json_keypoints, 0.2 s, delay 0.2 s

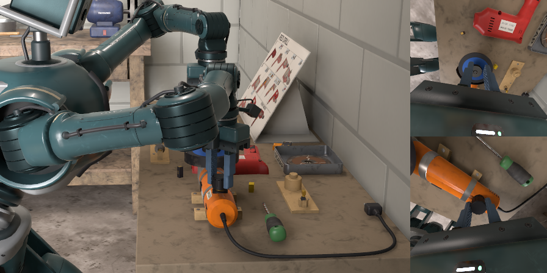R 390 -59 897, 0 0 -100, 77 -64 0, 31. L 374 186 969, -1 0 -100, 100 5 -1, 24. Base. Camera 337 -1363 1367, 2 96 -28, 100 -1 1
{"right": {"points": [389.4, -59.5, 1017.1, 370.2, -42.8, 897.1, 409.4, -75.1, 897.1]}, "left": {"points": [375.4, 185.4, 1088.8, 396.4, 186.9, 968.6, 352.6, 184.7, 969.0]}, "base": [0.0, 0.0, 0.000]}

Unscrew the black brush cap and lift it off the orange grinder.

{"right": {"points": [389.2, -58.9, 1020.2, 372.6, -31.0, 900.1, 407.7, -86.6, 900.3]}, "left": {"points": [374.9, 185.5, 1088.7, 396.0, 187.0, 968.6, 352.2, 184.8, 968.9]}}
